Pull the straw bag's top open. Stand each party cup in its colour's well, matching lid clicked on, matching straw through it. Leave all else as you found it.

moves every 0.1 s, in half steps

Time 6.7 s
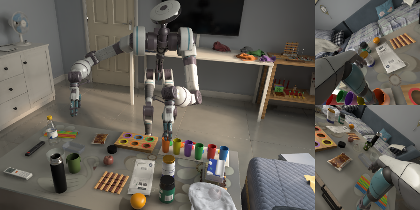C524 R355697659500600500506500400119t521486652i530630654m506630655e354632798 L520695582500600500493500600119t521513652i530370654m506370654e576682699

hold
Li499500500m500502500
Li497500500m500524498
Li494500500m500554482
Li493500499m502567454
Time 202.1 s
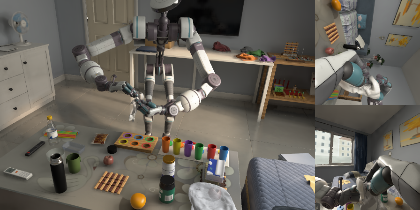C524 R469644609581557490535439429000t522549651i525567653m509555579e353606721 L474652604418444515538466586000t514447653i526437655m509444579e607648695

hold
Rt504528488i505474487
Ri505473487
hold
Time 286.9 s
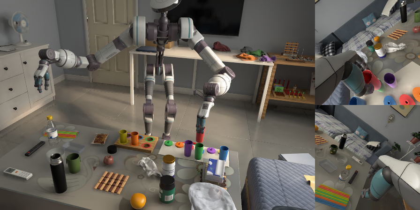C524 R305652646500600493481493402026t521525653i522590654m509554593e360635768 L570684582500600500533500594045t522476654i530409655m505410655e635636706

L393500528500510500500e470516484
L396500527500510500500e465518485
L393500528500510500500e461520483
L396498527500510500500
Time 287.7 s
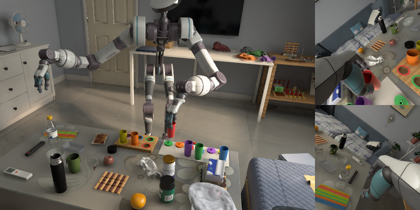C524 R305652646500600493481493402026t521525653i522590654m509554593e360635768 L525684593500600500546500589045t522476654i530409655m505410655e618644699

L395500529500510500500e448512479
L395498529500510500500e447510476
L394498527500510500500e442512478
L398506528500510500500e441514482
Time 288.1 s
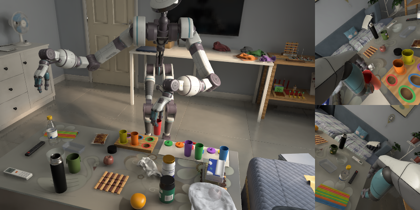C524 R305652646500600493481493402026t521525653i522590654m509554593e360635768 L503684599500600500553500585045t522476654i530409655m505410655e606647694

L412514523500510500500
L428530520499508502500t500491498
L451548512499504502500
L471564508500502500500
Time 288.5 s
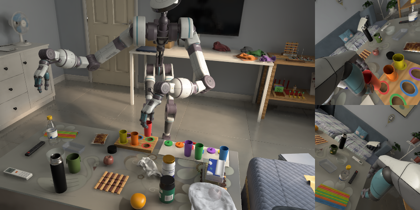C524 R305652646500600493481493402026t521525653i522590654m509554593e360635768 L489692603500600500557500582045t522476653i530410655m505410655e595651693

L488568504
L496562500
L500548500
L500530500
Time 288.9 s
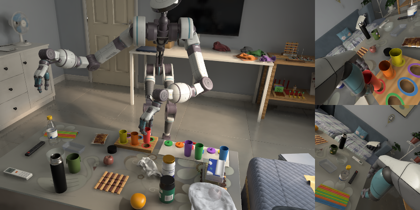C524 R305652646500600493481493402026t521525653i522590654m509554593e360635768 L488704603500600500557500582045t522476653i530410655m505410655e592655696

L502514501
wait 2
L500500500
hold
L498506499
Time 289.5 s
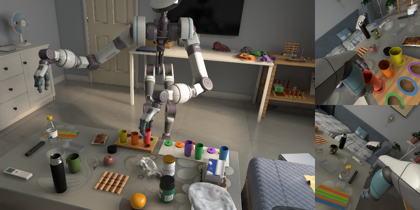C524 R305652646500600493481493402026t521525653i522590654m509554593e360635768 L488705603500600500557500582045t522476653i530410655m505410655e592655697

L499512497
L499520497e499500497
L499524497
L499526497
